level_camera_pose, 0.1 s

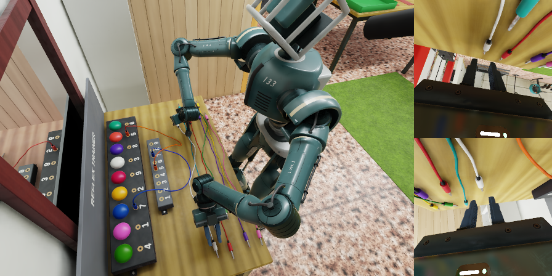R -136 869 865, -39 72 58, -84 -1 -54, 25. L 43 870 263, 20 72 -67, 96 1 29, 25. Base. Camera 930, 2 76 65, 100 -2 0
R466717466461572558416499446025 L511718316520572433596501529025 B500500500

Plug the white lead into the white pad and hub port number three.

R466718466461571559416499445025 L511718316520571433596501529025
